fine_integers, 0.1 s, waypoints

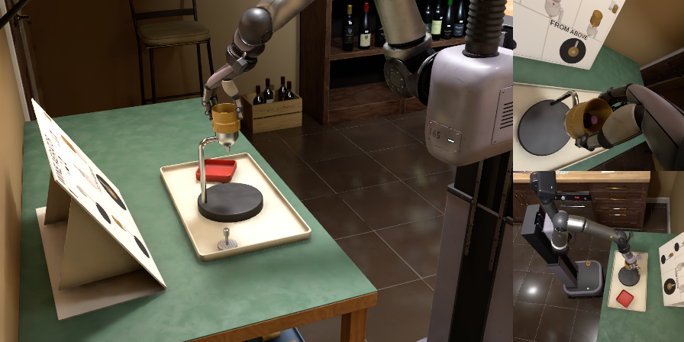R 482 -275 228, -8 10 -99, 56 -82 -13, 51, tips 11 7 106, 19 71 105, 3 71 105, -10 66 102. Base. Camera 978 755 666, -43 -78 -45, -87 49 -3
48245,-27503,22831,-28799,-8988,726,5125,1081,714,10567,1854,7085,10518,346,7114,10493,-1036,6645,10218,0,0,0

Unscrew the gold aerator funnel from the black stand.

48089,-27437,22830,-25114,-16791,1210,3629,1273,4111,9965,1723,4609,10038,401,5687,10204,-1035,6625,10215,20,6,6
